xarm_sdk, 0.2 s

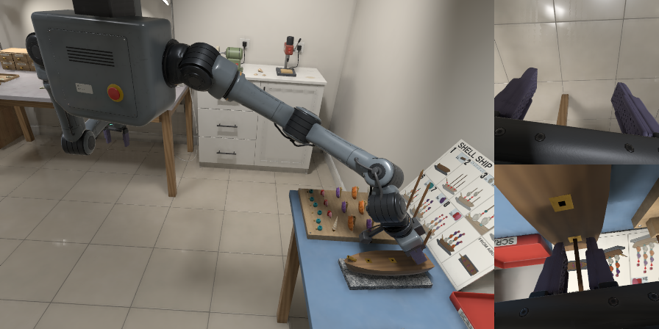R -89 -906 842, 21 -61 -77, 95 32 0, 26. L 415 369 710, 0 0 -100, 0 100 0, 94. Base. Camera -758 -571 1430, 84 18 -51, 25 -97 6
right.set_servo_cartesian([-88.7, -906.2, 842.2, -179.8, 40.0, 108.9])
right.set_gripper_position(234)
left.set_servo_cartesian([414.9, 369.5, 710.1, 180.0, 0.0, 180.0])
left.set_gripper_position(850)
base.move(0.0, 0.0, 0.0)

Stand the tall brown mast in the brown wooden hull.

right.set_servo_cartesian([-89.8, -899.6, 844.2, -179.8, 40.1, 108.9])
